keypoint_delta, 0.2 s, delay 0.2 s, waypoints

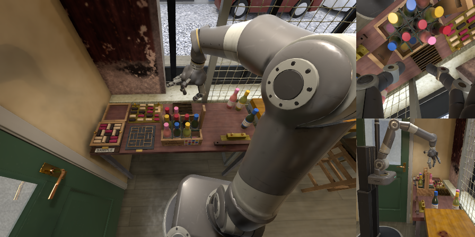R 64 485 523, -9 99 7, -81 -11 57, 42, tips 0 -34 176, 30 125 157, 0 32 178, -30 125 157. Base. Camera 1664, 0 80 60, 100 0 0

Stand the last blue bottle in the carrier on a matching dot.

R596514492495499501506500501t500499500i500499501m500500500r500501500 B500500500
